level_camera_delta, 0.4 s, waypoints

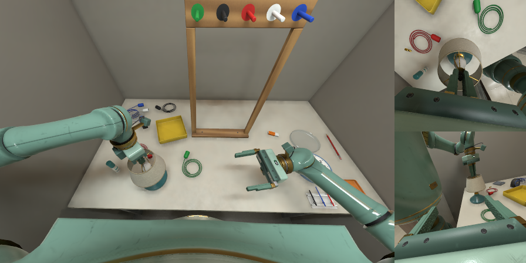R 163 450 171, -99 8 -14, -14 3 99, 110. L -215 459 219, 0 100 -1, 70 -1 -72, 11. Base. Camera 670, 0 80 61, 100 0 0

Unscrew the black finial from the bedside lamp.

R500500500 L500500499500397501496 B500500500
